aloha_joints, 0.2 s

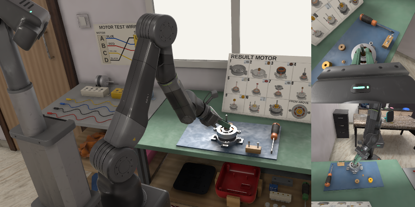R joints 20 41 115 -133 29 -23, 554 -214 91, 50 -55 -67, -75 -66 -1, 15. Torso joints 395. Base. Camera -550 -576 813, 75 48 -45, 48 -87 -13
[0.343, 0.721, 2.003, -2.315, 0.503, -0.406, 0.13, 0.395, 0.000, 0.000, 0.000]

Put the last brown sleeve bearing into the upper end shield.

[0.336, 0.719, 2.002, -2.289, 0.503, -0.431, 0.22, 0.394, 0.000, 0.000, 0.000]
